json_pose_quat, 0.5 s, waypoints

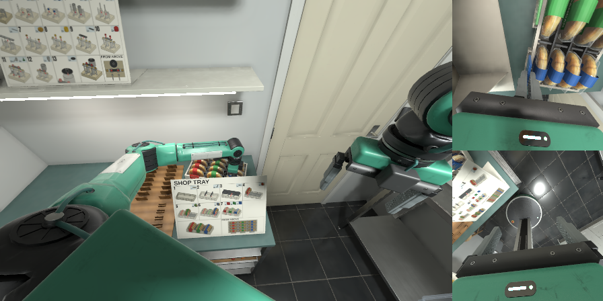R 403 -131 524, 0 0 -100, 0 -100 0, 110. L 611 228 135, 0 0 -100, 97 26 0, 4. Base. Head 26 43. Camera 131 37 809, 65 32 -68, 44 -90 0
{"right": {"position": [0.403, -0.131, 0.524], "rotation": [0.000, 1.000, 0.000, -0.001], "gripper": 0.110}, "left": {"position": [0.611, 0.228, 0.135], "rotation": [0.002, 0.608, 0.794, -0.002], "gripper": 0.004}, "base": [0.000, 0.000, 0.000], "head": [0.455, 0.750]}

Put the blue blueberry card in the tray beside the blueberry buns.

{"right": {"position": [0.403, -0.132, 0.524]}, "left": {"position": [0.613, 0.228, 0.116], "rotation": [0.001, 0.614, 0.790, -0.003], "gripper": 0.000}, "head": [0.453, 0.749]}
